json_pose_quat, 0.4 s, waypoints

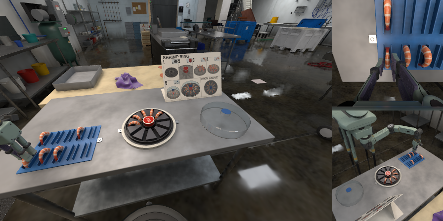R 592 455 901, 0 0 -100, -1 -100 0, 19. Base. Camera 240 -18 1313, 76 -17 -63, -21 -98 0
{"arm": {"position": [0.592, 0.455, 0.901], "rotation": [0.000, 1.000, -0.003, 0.001], "gripper": 0.019}, "base": [0.000, 0.000, 0.000]}

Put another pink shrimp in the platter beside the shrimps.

{"arm": {"position": [0.592, 0.455, 0.898], "gripper": 0.007}}
